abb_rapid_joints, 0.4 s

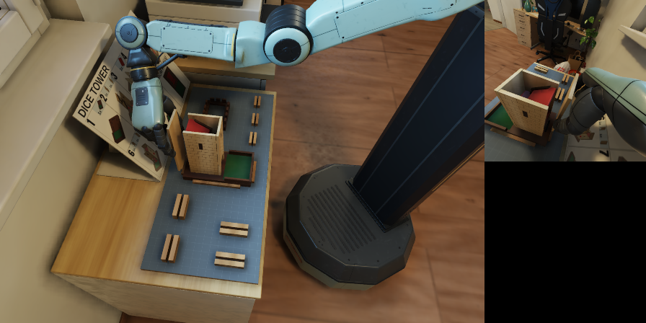R joints 33 53 38 40 -105 -75, 654 -219 874, -27 20 -94, 58 81 1, 38, tips 19 17 148, 19 95 150, 8 54 76, -13 52 68. Torso joints 610. Base. Camera 735 296 1527, -26 -49 -83, -90 44 3
MoveAbsJ [32.9,53.5,37.7,39.8,-104.9,-74.7], vmax, fine, tool0;
g_MoveTo 37.6;
Set_thumb [19.2,17.4,148.5];
Set_index [19.4,94.5,149.8];
Set_middle [8.0,53.8,75.9];
Set_ring [-13.3,51.7,67.7];
Set_torso [609.7];
Set_base [0.0,0.0,0.0];

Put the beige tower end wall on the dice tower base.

MoveAbsJ [33.7,50.2,43.2,39.0,-108.8,-75.7], vmax, fine, tool0;
g_MoveTo 22.6;
Set_thumb [20.5,36.2,145.7];
Set_index [21.5,75.8,147.0];
Set_middle [8.1,53.0,76.5];
Set_ring [-13.3,51.1,68.0];
